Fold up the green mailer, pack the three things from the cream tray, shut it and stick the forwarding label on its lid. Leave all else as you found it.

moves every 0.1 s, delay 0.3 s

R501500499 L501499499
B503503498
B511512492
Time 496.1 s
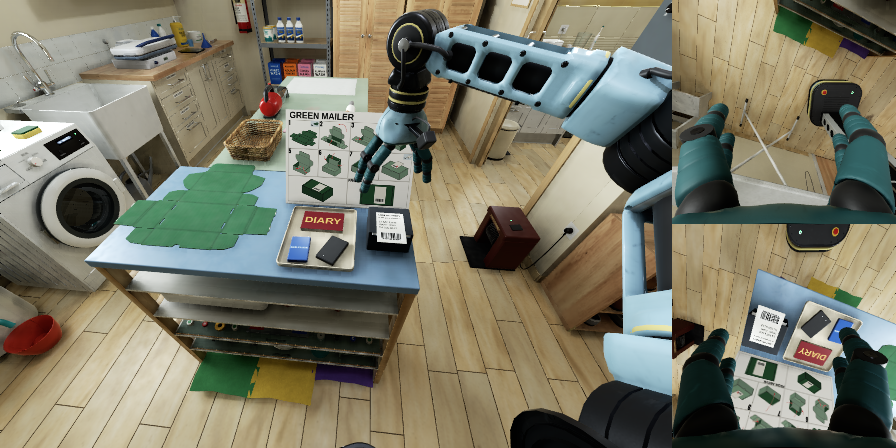C544 R530573356500600500403500475111t519434631i519566631m481566631r481434631e586530305 L369589268500600500597500525112t519566631i519434631m481434631r481566631e382540192

B521524485
B530535478
B536541474
B539544472
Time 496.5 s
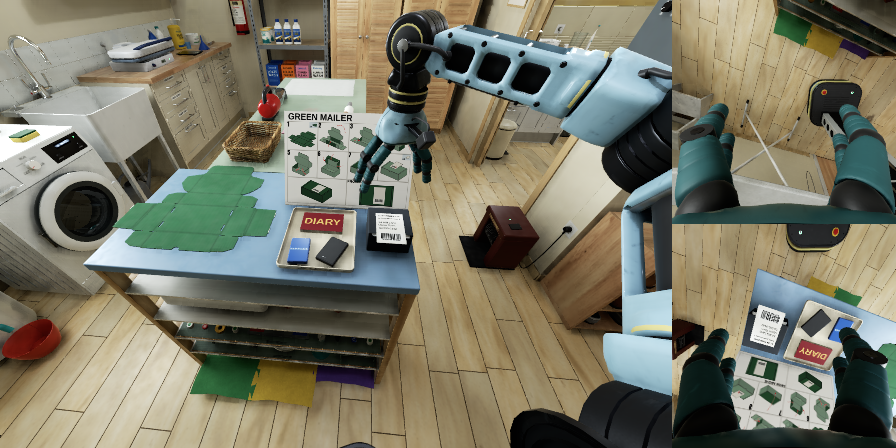C544 R529573357499600500403499475111t519434631i519566631m481566631r481434631e583530306 L368588268499600500597501525112t519566631i519434631m481434631r481566631e379540194

B538543473
B534539475
B527530481
B517519488
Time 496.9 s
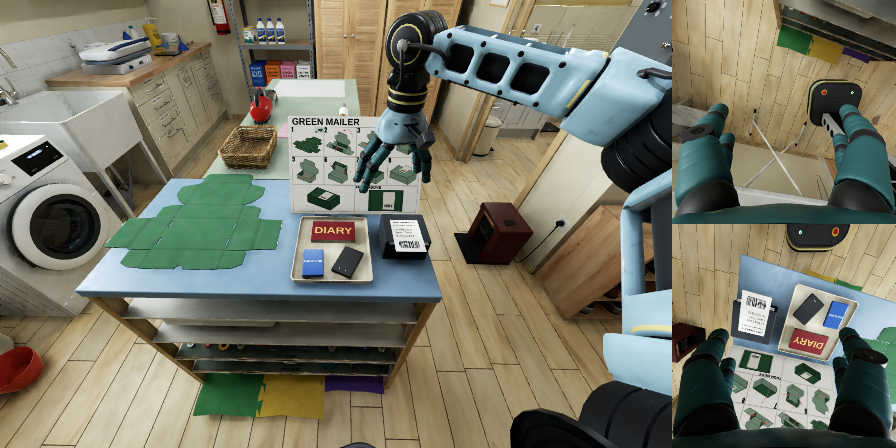C544 R530573356500600500403500475111t519434631i519566631m481566631r481434631e588530304 L369590268500600500597500525112t519566631i519434631m481434631r481566631e386540190

B507508495
B502506498
B502512498
B504521496
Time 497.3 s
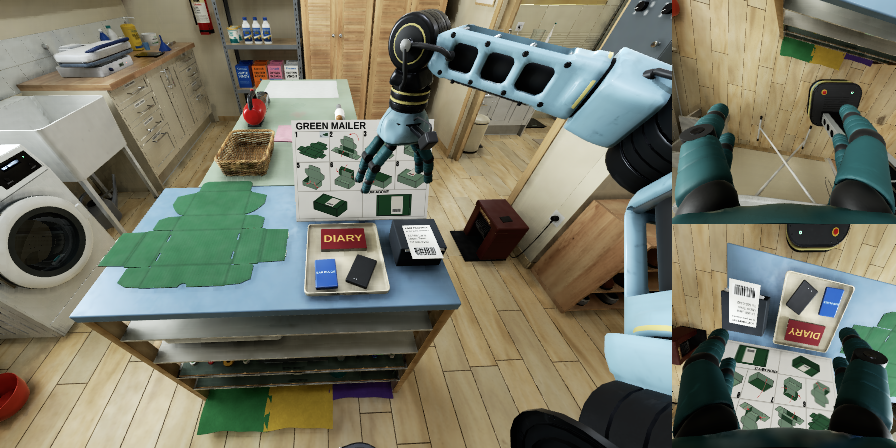C544 R531573355501600500403500475111t519434631i519566631m481566631r481434631e588530303 L370589267500600499597500525112t519566631i519434631m481434631r481566631e384540190

B507530495
B509538494
B511545493
B512550491
